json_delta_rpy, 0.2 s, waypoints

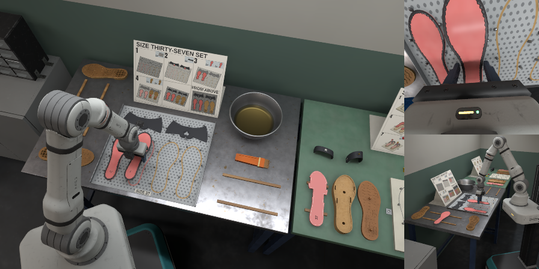R 336 -253 910, 0 1 -100, -60 -80 -1, 56. Base. Camera -272 -312 2105, 45 -18 -88, -37 -93 0

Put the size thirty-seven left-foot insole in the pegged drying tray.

{"arm": {"position": {"x": -8.5, "y": -2.6, "z": -17.6}, "rotation": {"roll": -0.5, "pitch": 0.2, "yaw": 1.7}, "grip": 0.35}, "base": {"forward": -0.4, "left": 0.0, "turn_left": 0.0}}
